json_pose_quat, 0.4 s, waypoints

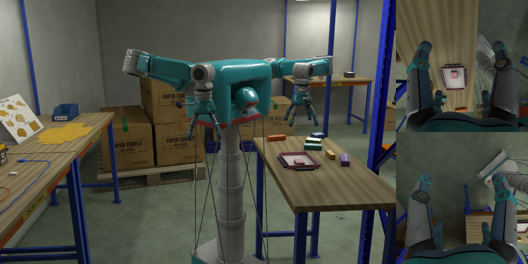R 322 -492 309, 0 0 -100, 0 100 0, 126, tips 0 -73 123, 72 0 123, 0 72 123, -72 0 123. L 419 -12 278, 0 0 -100, 0 -100 0, 126, tips 0 73 123, 73 0 123, 0 -73 123, -73 0 123. Base. Camera 1232 -1359 660, -71 65 -27, 68 73 -3
{"right": {"position": [0.322, -0.492, 0.309], "rotation": [0.000, 0.000, 1.000, 0.000], "gripper": 0.126, "thumb": [0.000, -0.073, 0.123], "index": [0.072, 0.000, 0.123], "middle": [0.000, 0.072, 0.123], "ring": [-0.072, 0.000, 0.123]}, "left": {"position": [0.419, -0.012, 0.278], "rotation": [0.001, -1.000, 0.000, 0.000], "gripper": 0.126, "thumb": [0.000, 0.073, 0.123], "index": [0.073, 0.000, 0.123], "middle": [0.000, -0.073, 0.123], "ring": [-0.073, 0.000, 0.123]}, "base": [0.000, 0.000, 0.000]}

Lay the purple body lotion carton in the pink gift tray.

{"right": {"position": [0.323, -0.491, 0.309], "rotation": [-0.001, 0.000, 1.000, 0.000]}, "left": {"position": [0.418, -0.011, 0.278]}, "base": [0.017, -0.007, 0.230]}
